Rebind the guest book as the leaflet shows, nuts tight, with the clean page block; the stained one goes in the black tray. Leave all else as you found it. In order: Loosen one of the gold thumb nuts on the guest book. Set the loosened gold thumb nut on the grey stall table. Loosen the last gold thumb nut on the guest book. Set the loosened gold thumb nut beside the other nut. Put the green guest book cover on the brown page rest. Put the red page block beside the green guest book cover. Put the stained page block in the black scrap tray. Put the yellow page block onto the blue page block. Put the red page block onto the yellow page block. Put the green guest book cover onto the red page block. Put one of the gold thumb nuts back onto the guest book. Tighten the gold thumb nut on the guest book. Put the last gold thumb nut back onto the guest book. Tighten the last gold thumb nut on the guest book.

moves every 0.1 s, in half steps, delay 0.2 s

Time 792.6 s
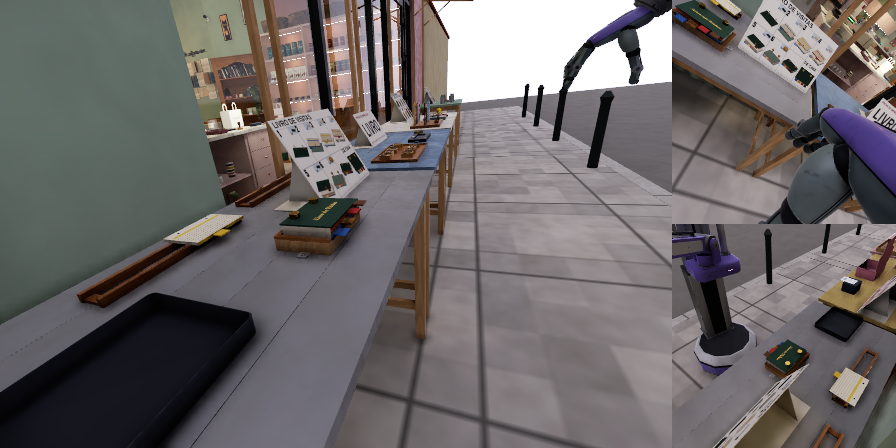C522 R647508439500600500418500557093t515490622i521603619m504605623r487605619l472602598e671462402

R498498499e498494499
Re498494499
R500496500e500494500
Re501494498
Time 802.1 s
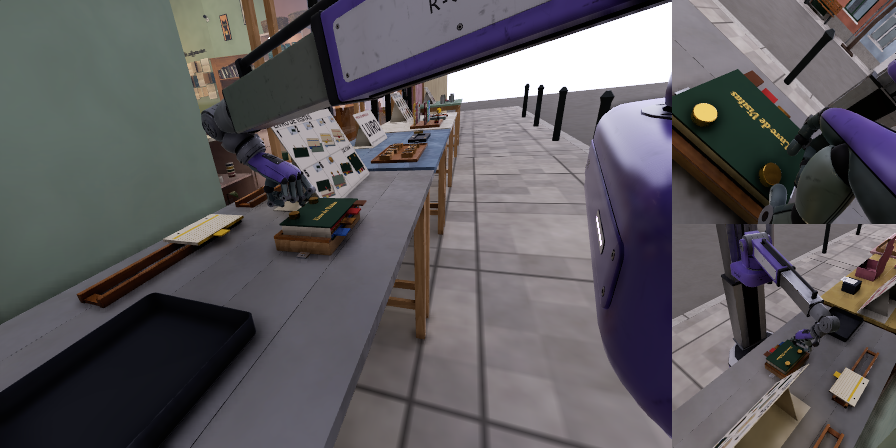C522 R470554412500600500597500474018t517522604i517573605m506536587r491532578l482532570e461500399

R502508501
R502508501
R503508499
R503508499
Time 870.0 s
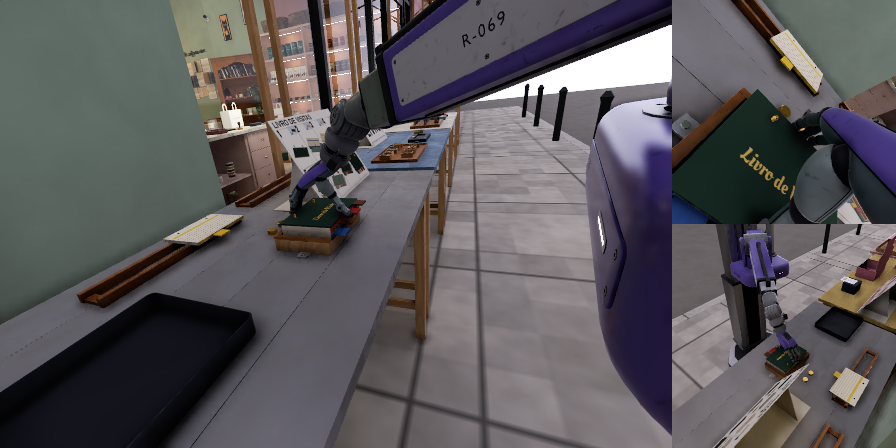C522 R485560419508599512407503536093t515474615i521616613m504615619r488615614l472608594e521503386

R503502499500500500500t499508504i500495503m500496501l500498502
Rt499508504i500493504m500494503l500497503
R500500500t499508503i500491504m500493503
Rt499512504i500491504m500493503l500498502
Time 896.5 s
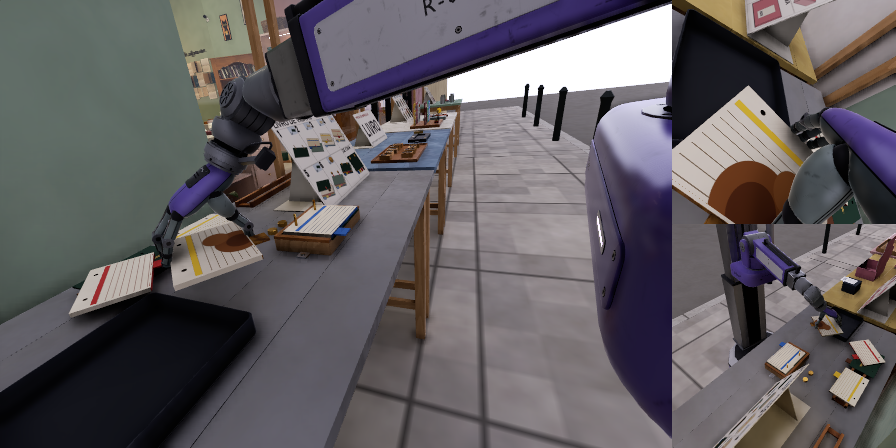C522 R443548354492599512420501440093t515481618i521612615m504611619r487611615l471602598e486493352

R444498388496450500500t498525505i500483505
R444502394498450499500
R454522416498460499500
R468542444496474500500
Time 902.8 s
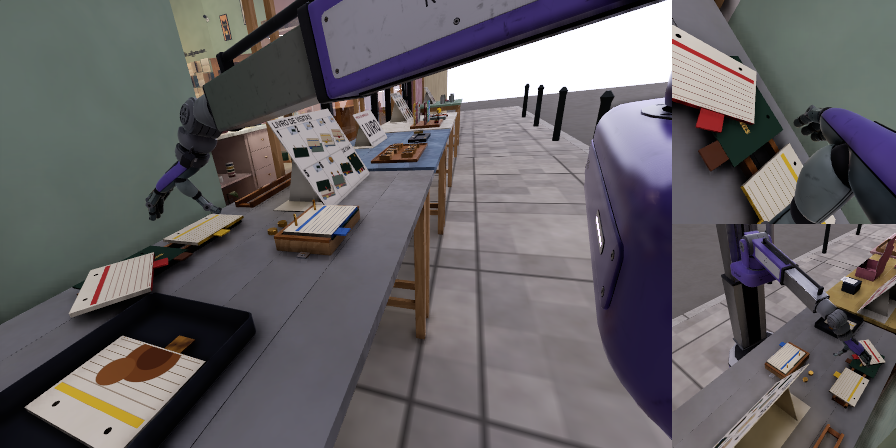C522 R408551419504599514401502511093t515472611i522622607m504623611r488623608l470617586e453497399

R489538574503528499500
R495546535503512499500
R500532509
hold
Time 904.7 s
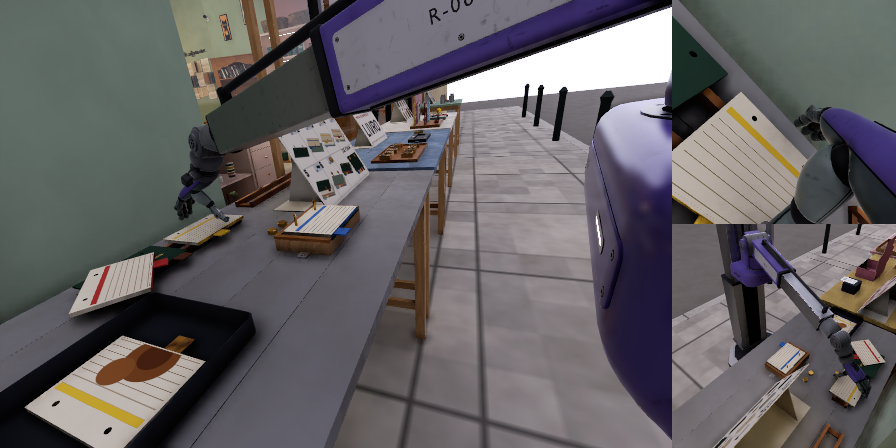C522 R405566438508599514407502536093t515472611i522622607m504623611r488623608l470617586e448510408

hold
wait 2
Rt500502504i500497503m500497503r500497503l501497503
Rt500507505i500493505m500494505r500493505l501493506
Rt500511506i500490507m500491507r500490507l501491508
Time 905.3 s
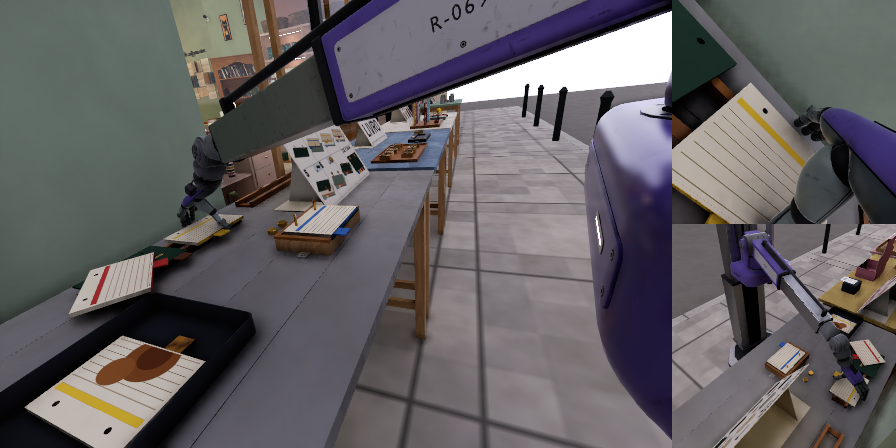C522 R406569438508599514407502536093t515472611i522621607m504623611r488623608l470617586e448513408

Rt500511505i500489507m500489507r500489507l501490508
Rt500503504i500496503m500498501r500496503l500497503
Rt500501500i499498500m500502498
Rm500502497
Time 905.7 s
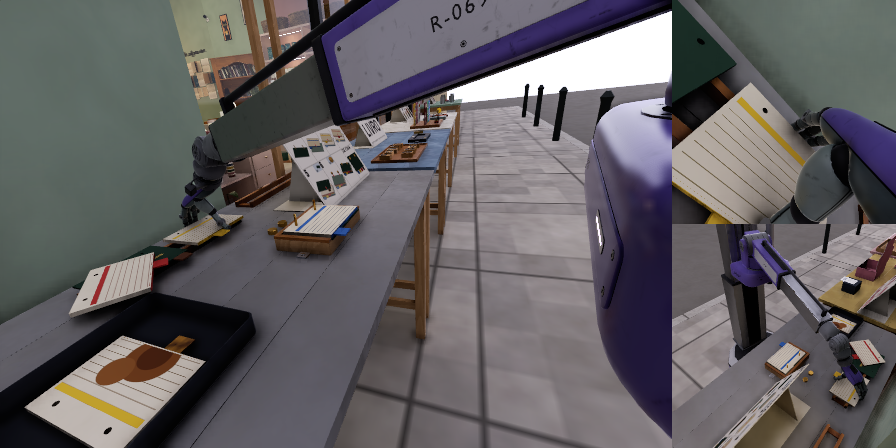C522 R405569438507599514407502536093t515478617i522614613m504614618r488613615l472607595e448512408

R504500500t500506501i500494502m500496501r500496502l500497502
Rt500509503i500493503
Rt500509503r500495502
Rt500511504i500492504m500497502r500495502l500498501
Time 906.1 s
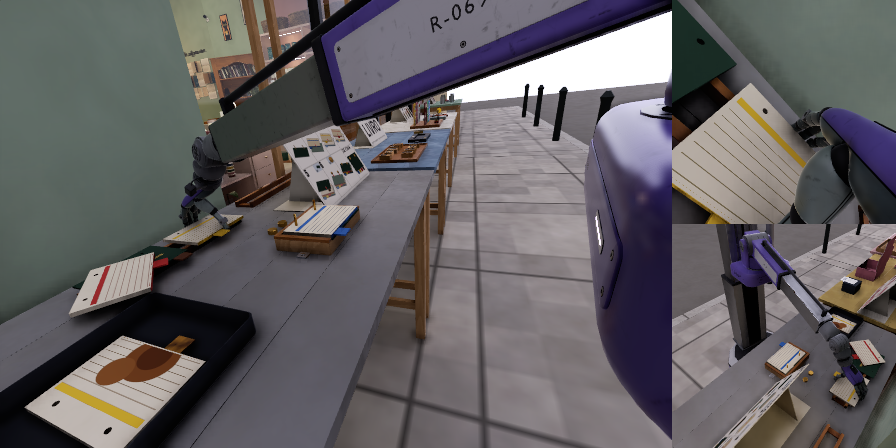C522 R406569438507599514407502536093t515480617i521613613m504613617r488613616l471606595e448513408

Rt500512504i500492504m500496502
R503498499500502500500t500514504i500490504m500495502l500498501
Rt500517504i500489504m500494502l500498502
Rt500518504i500488504m500494502
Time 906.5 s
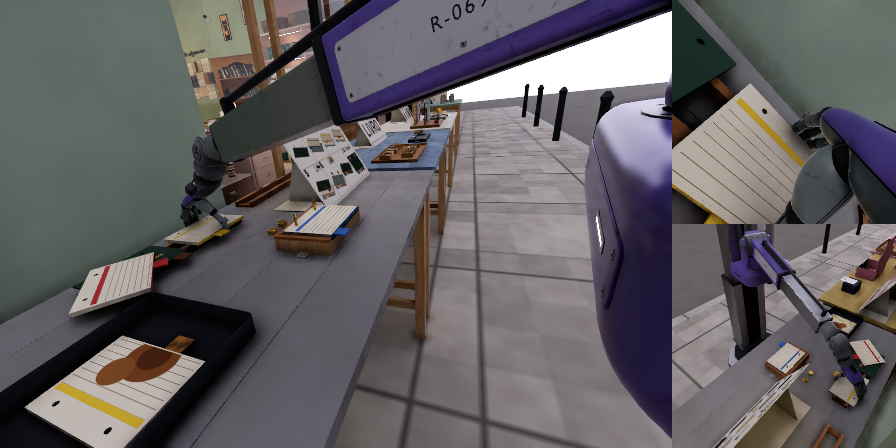C522 R406569438507599514407501536093t515481617i521613614m504612619r488612616l471603597e448512408

R502500501t500519505i500488505r500495502
Rt500520505i500487505m500493502
R502498501t500521505i499486505
R502490501t500523505
R502480501t500524505i499485505m500493502r500494502
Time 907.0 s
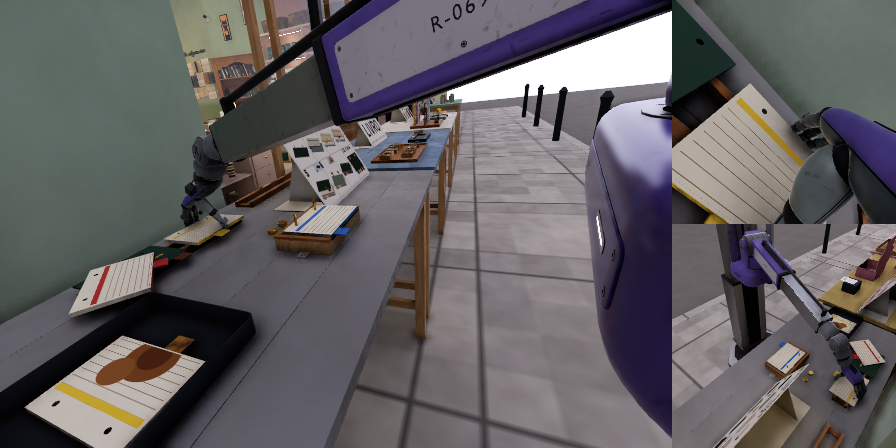C522 R406569438507599514407501536093t515481618i521612614m504612619r488612616l471601598e448512408

R503468499t499525505m500492502
R501460498t498527505i500484505
R500466500
R502482501t498529505i500483505m501491502r501495502
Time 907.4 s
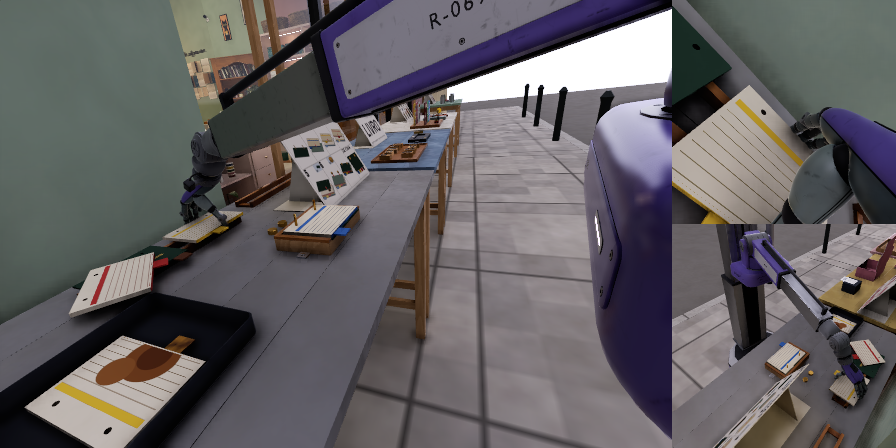C522 R406564438507599514407502537093t516482618i521612614m504611619r487611616l471601598e448508408

Rt498531505
hold
hold
R515474496
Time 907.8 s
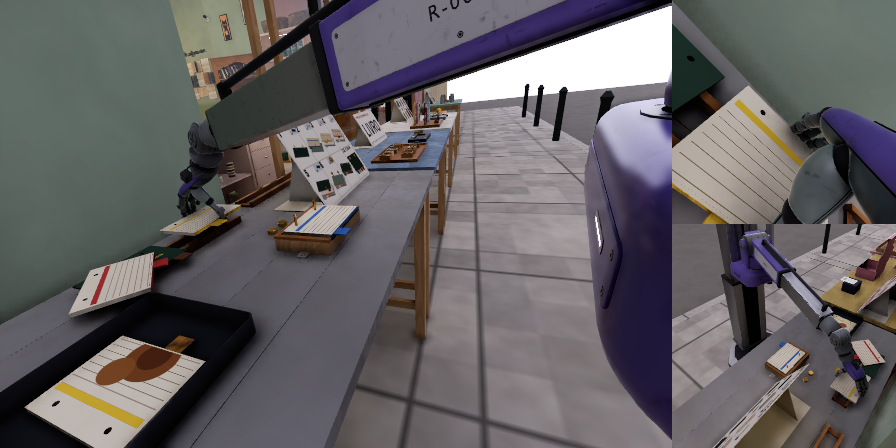C522 R406561438507599514407502537093t515482618i521612614m504611619r488612616l471601598e448506408

R534448493
R564436489r500493503
R592440484499498502500
R616462479
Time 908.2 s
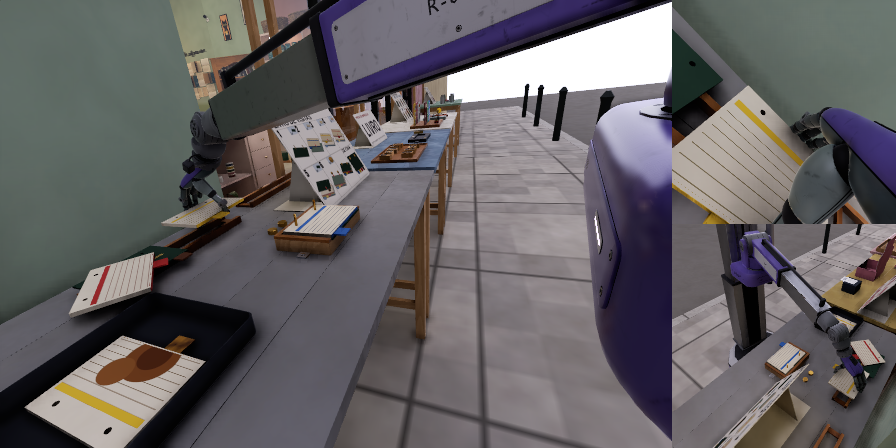C522 R413553436507599514407502536093t515482618i521612614m504612619r488612616l471601598e455499406

R628484478497500501500r501492503
R630498477
R633498476497500501500
R633498476497498501500
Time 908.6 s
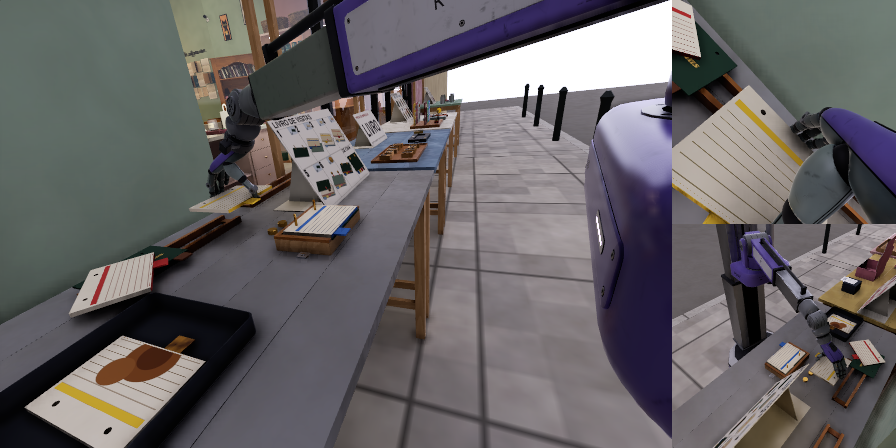C522 R438549432506599514407500536093t515482618i521612614m504612619r488611616l471601598e480495400

R635498476
R632500477
R629502476496500498500
R619506478
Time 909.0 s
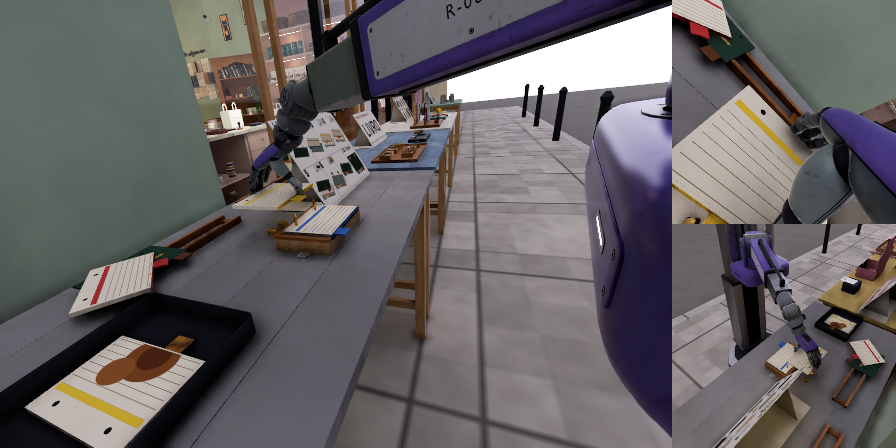C522 R466548426504599513406500535093t515482618i521612614m504612619r488611616l471601598e506494393

R598510482498500499500
R557522490
R521528496498500499500
R504520502
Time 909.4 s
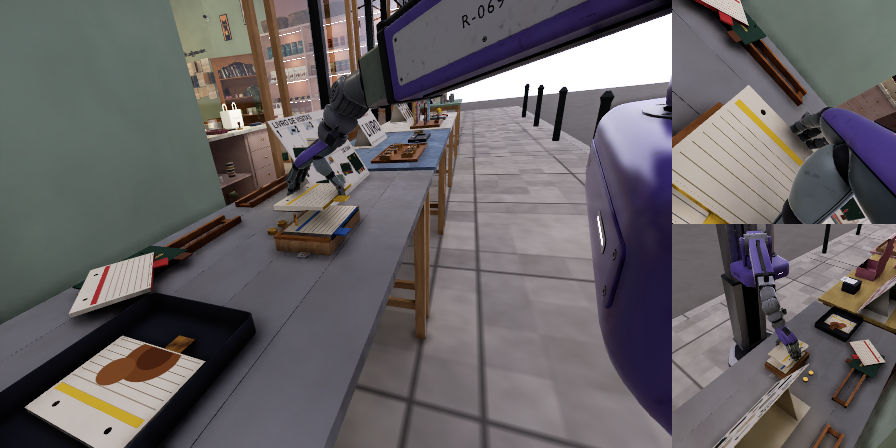C522 R486551422504599512406500535093t515482618i521612614m504612619r488611616l471601598e523496389

hold
Rm500492502r501491503
hold
hold
R501500498503500499500
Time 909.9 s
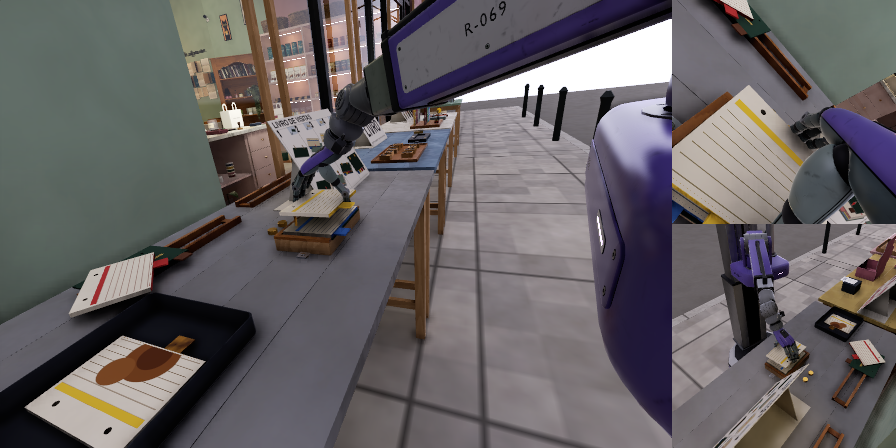C522 R486554423504599511406500535093t515482618i521612614m504612619r488611616l471601598e523498389

R501504498
R501508498
R500508500
R502508501
R502508501
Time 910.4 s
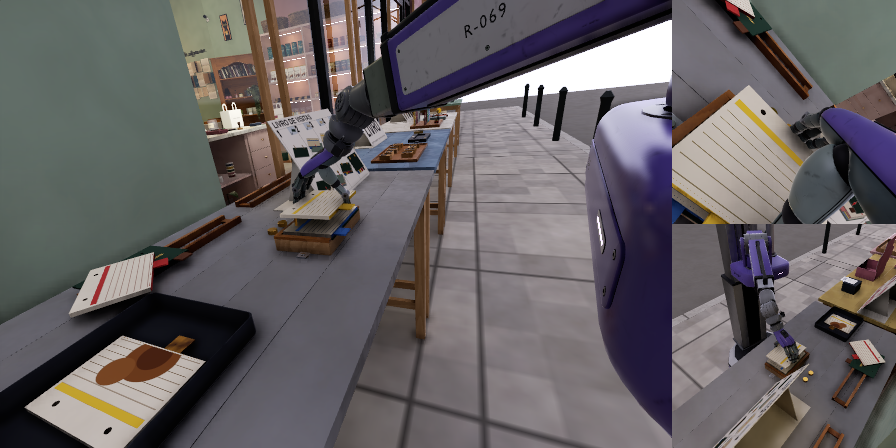C522 R486555422505599512406500535093t515482618i521612614m504612619r488611616l471601598e523499389

R501510498
R501510498
R502510501
R502510501
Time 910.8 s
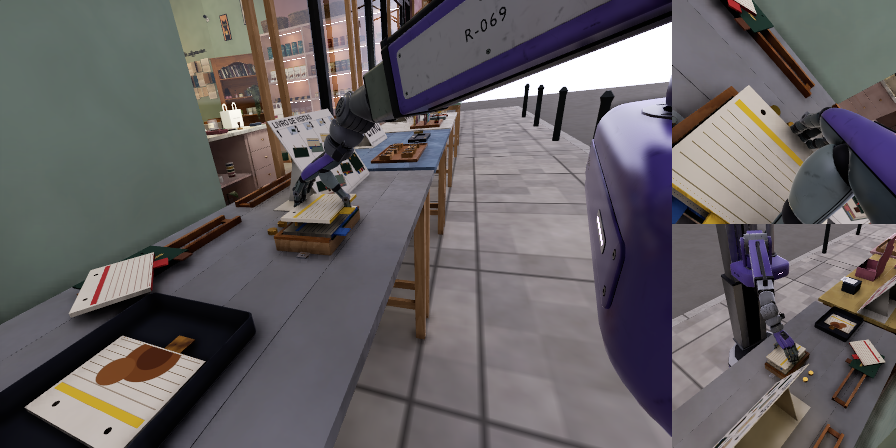C522 R486558422505599512406500535093t515482618i521612614m504612619r488611616l471601598e523501389

R501510498
R501508498
R500508500
R500508500
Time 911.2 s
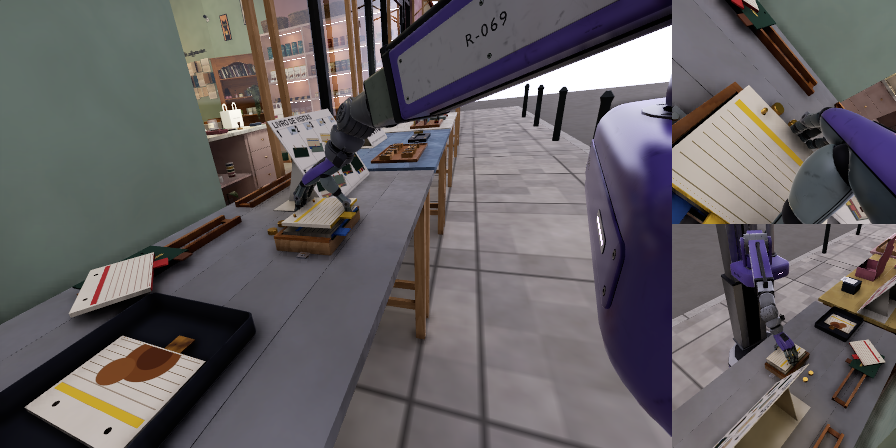C522 R486560422505599512406500535093t515482618i521612614m504612619r488611616l471601598e523503389

R500510500
R503510499
Rt498531505m500493501r500490503
hold
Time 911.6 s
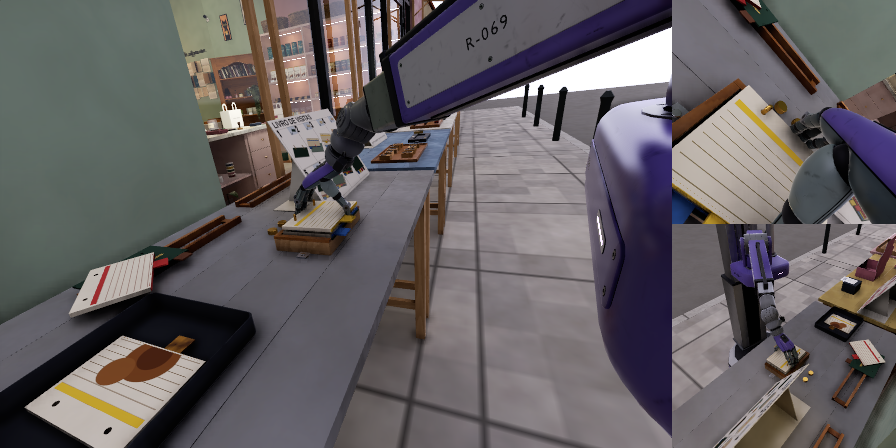C522 R486563423505599512406500535093t515482618i521612614m504612619r488611616l471601598e523505389

hold
R500500500t498516504i500492503m500497501r501496502
R500498500t501500500i501500500m500500501r501500500
Rt500499500i500501500m500501500r500501500l500501500
Rt499499499i500500499l500501499
Rt497500499i500500499m500501498r500501499l500502499
Rt498500499i500501499r500501499
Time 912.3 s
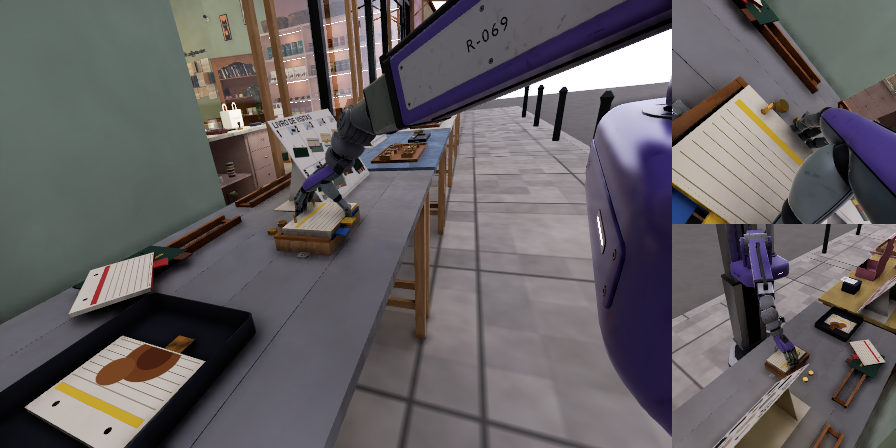C522 R486563423505599512406500535093t516480618i521614613m504613619r488613616l471602598e523506389

Rt499496498i500505497m500505496r500505496l500505497
Rt499491496i500508494m500508494r500508494l501508494
Rt500492493i500506495m500508494r500508494l500511491
Rt501496495r500506496
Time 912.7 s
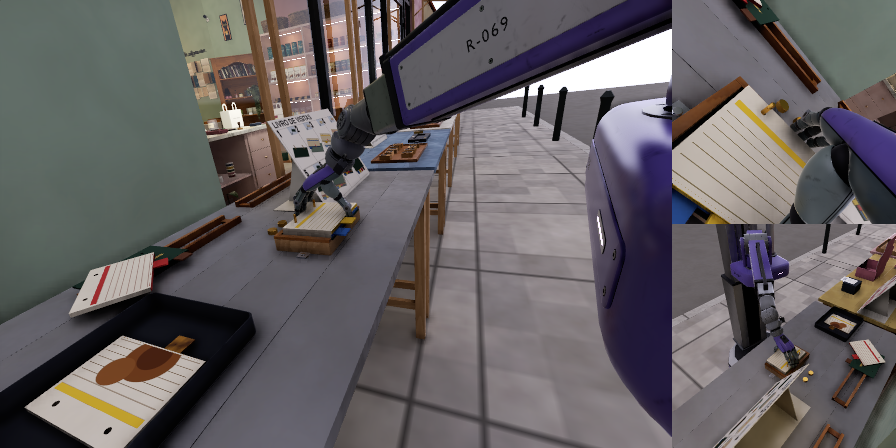C522 R486563423505599512406500535093t514477616i521617611m504616616r488616613l471605596e523506389

Rt501500499m500502499l499506495
Rt501501501l499504496
Rt501501501
hold
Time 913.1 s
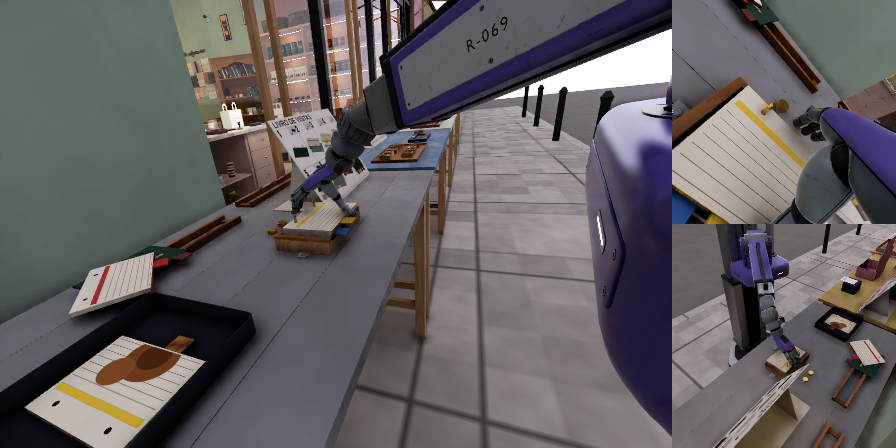C522 R486563423505599512406500535093t514471611i521622607m504623611r488623608l471615588e523506389

R500482500
R500456500
R484444491500496500500
R452448475500488500500
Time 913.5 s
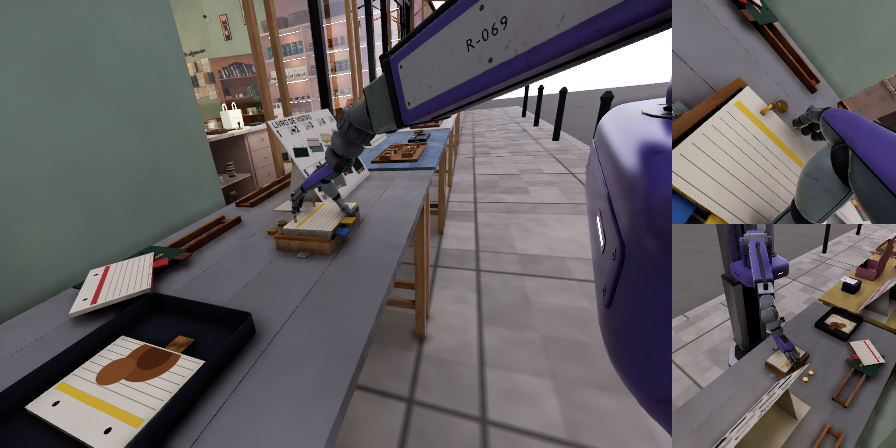C522 R486560423505599512406500535093t515472612i521622607m504623611r488623608l470617585e523502389

R420464458503480499500
R397482446503474499500
R386494441500470500500
R384500440500470500500
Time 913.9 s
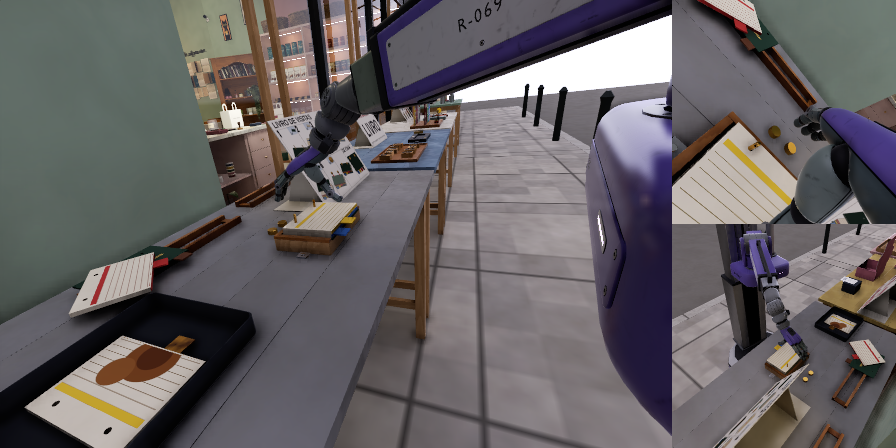C522 R473551416504599514403501525093t515472612i521622607m504623611r488623608l470617585e511496385

R386500441500470500500
R384500440501470503500
R384500440501470503500
R384500440499470502500
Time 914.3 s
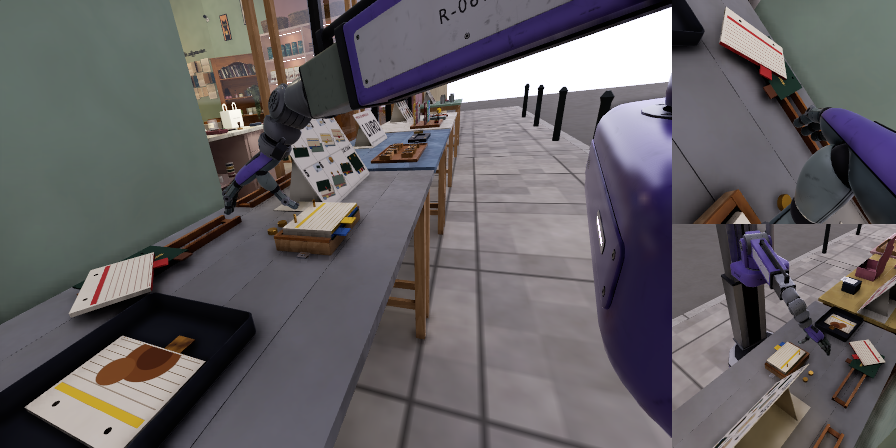C522 R449551404502599515400502503093t515472612i521622607m504623611r488623608l470617585e490496381

R383498442499470502500
R383498442501470503500
R386498441501470503500
R384500440502470501500
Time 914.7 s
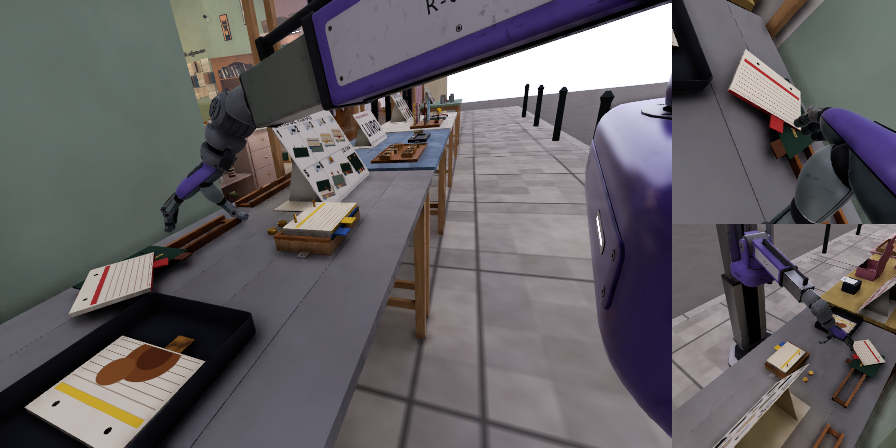C522 R423551391499599516402502481093t515472612i521622607m504623611r488623608l470617585e467496377

R385504443500470500500
R391510445499472502500
R415522456499478502500
R453540477501488503500
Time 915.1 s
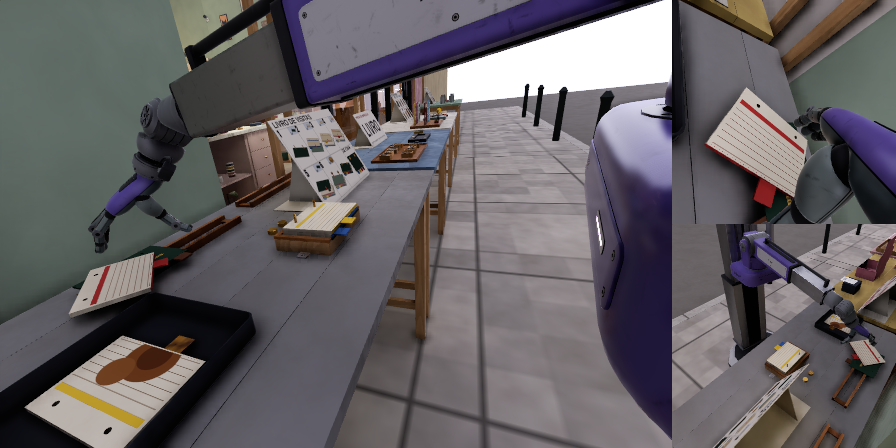C522 R398552379496599517408503460093t515472612i521622607m504623611r488623608l470617585e443497372

R482540492
R498520499499498502500
R503502499
R504498502499500502500
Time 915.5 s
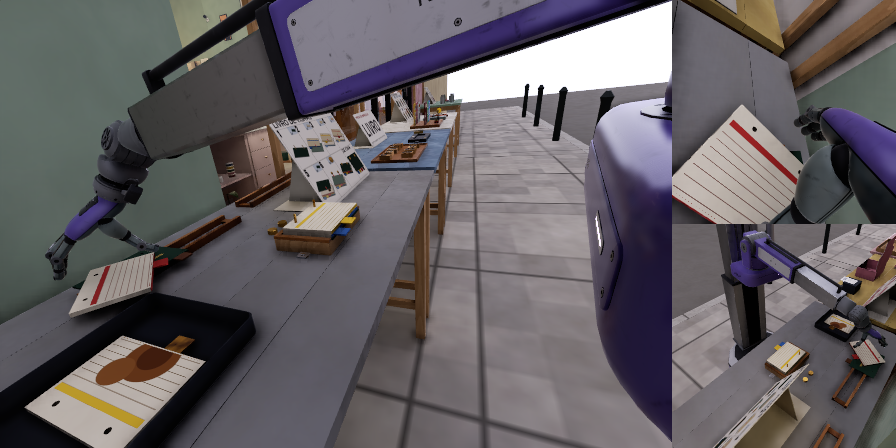C522 R388559374494598517412503453093t515472612i521622607m504623611r488623608l470617585e436503371

R502498501
hold
R502506501
R502522501
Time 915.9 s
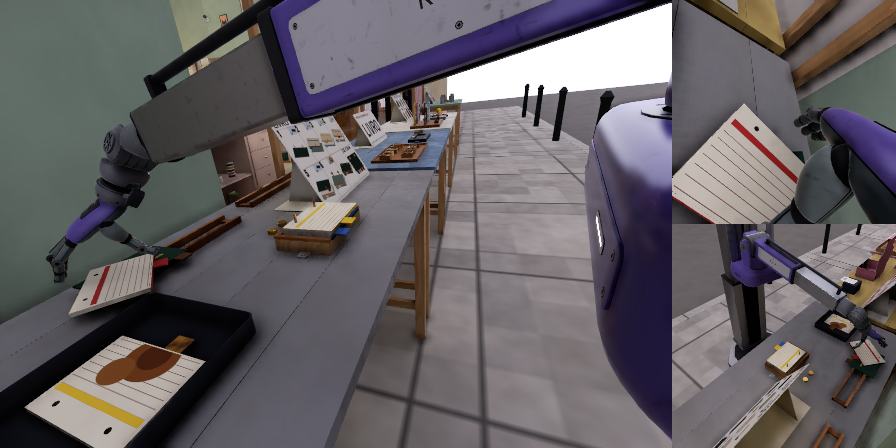C522 R388559374493598516412502452093t515472612i521622607m504623611r488623608l470617585e436504371

R502534501
R503538499500498500500
R503528499
R502512501
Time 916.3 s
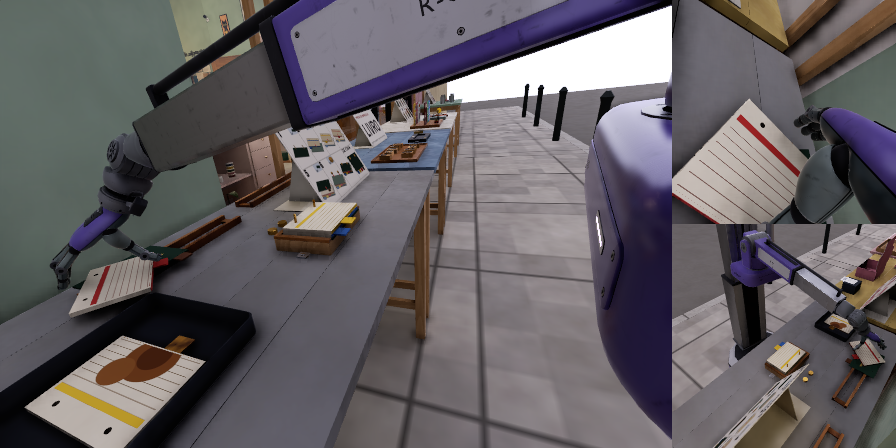C522 R388565374493598516412502452093t515472612i521622607m504623611r488623608l470617585e436510371

hold
hold
hold
hold
hold
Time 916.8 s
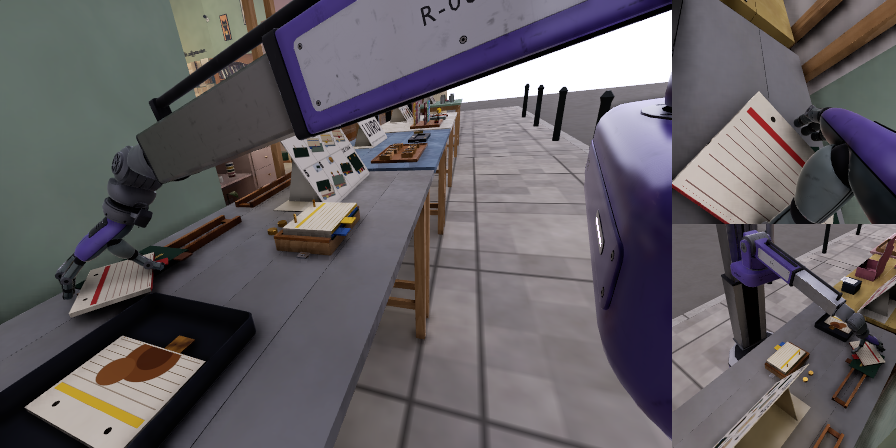C522 R388568374493598516413502452093t515472612i521622607m504623611r488623608l470617585e436511371

R504496500
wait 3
Rt500502503i500496503m500496503r500494504l501497503
Rt500507505i500493506m500492506r500490506l501493506
Rt500511506i500490507m500489507r500488508l501491508
Rt500510505i500489507m500489507r500490507l501490508
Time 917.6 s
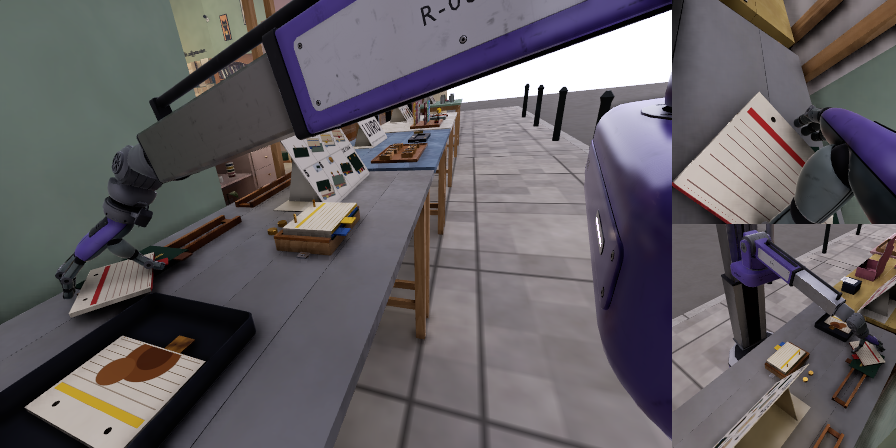C522 R388568374493598516413502452093t515473613i521620609m504621613r488621610l471616587e436511371

Rt500503503i500497501m500494503r500496503l500495504
Rt500500501i500496501m500499499r500496502l500496503
Rt500509503i500492502m500497499
Rt501522507i500487505m500495501l500499501
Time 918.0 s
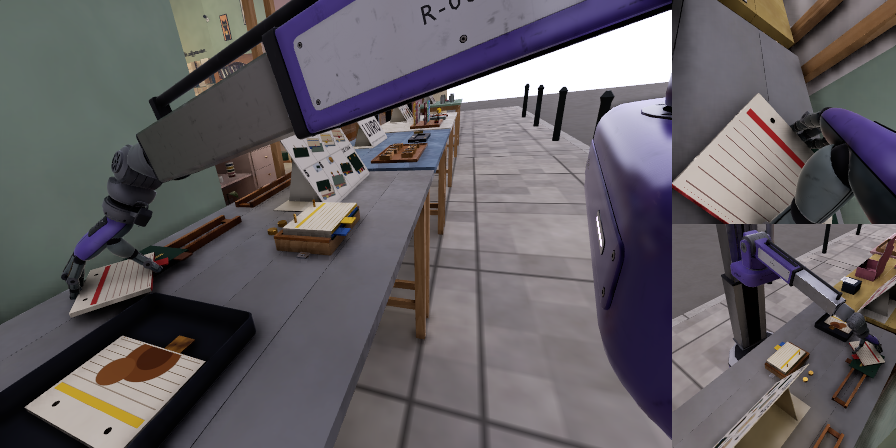C522 R388567374493598516413502452093t515478618i521613614m504612619r488612617l472606595e436511371

Rt501525508i500487505m500493502r500497501
R502498501t501525508i499483507m500489504r500493503l500499501
Rt500529505i499482506m500488504l500496502
Rt500532504i500480507m500486504r500494502l500495503
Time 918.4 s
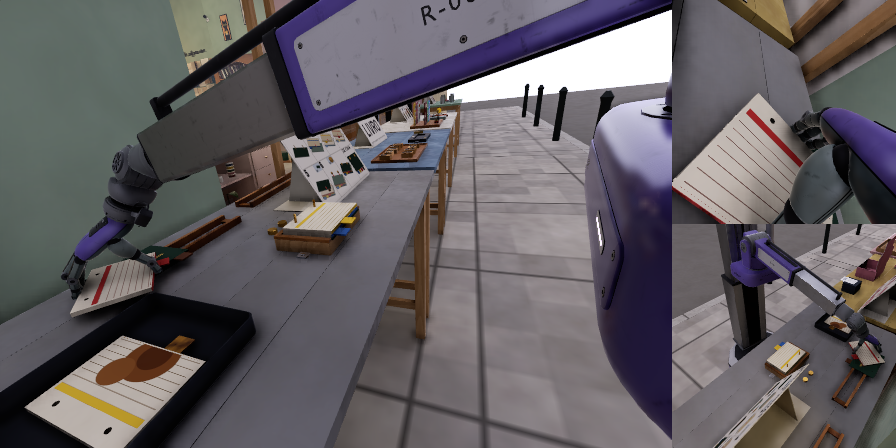C522 R388567374493598516413502452093t515480619i521612614m504611619r488611617l472605596e436511371

Rr500494502
Rt498531505
Rr501496502
hold
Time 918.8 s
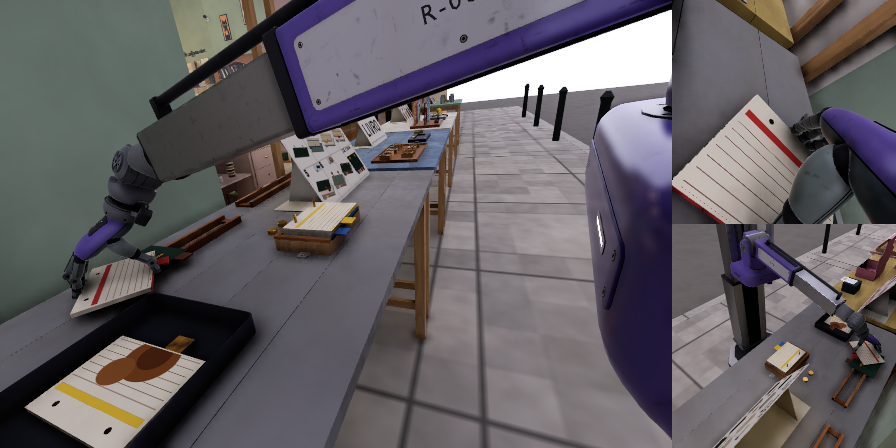C522 R388567374493598516413502451093t516481618i521611616m504610620r487610617l472600599e436511371

R502500501
R502492501t498531505r500493503
R502480501
R502470501
R503462499
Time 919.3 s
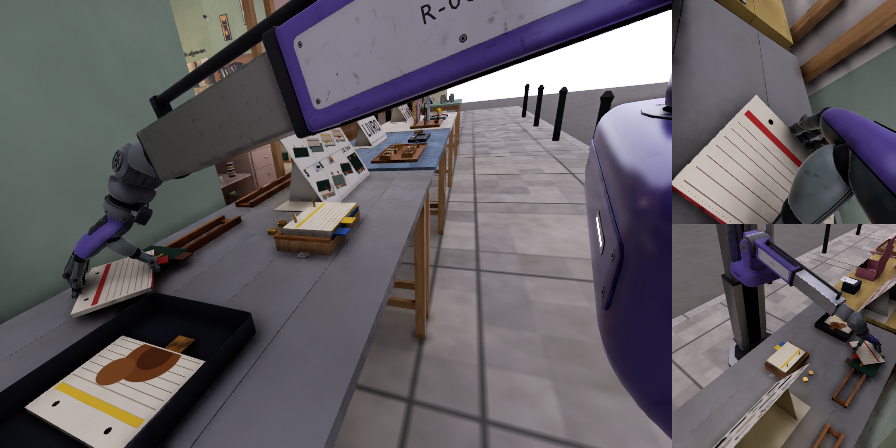C522 R388566374493598516413502452093t516481618i521611616m504610620r488610618l472600599e436509371

R503468499
R502482501
hold
hold
